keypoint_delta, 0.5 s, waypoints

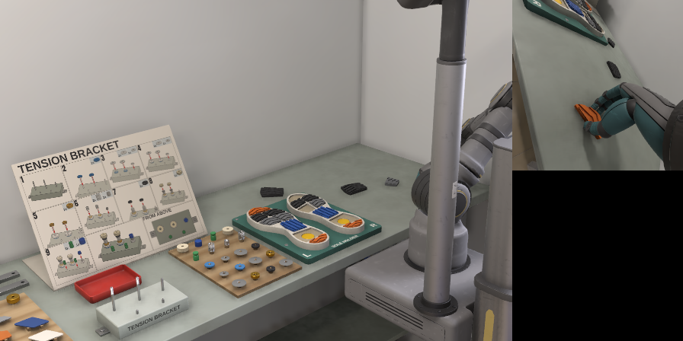R 457 830 1861, 0 100 0, -93 0 36, 23, tips 13 21 104, 18 56 105, 4 57 106. Base. Camera 844, -1 37 93, 100 4 0

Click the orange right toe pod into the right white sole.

R494480499485501505513501495t501510498i499493498m500495499
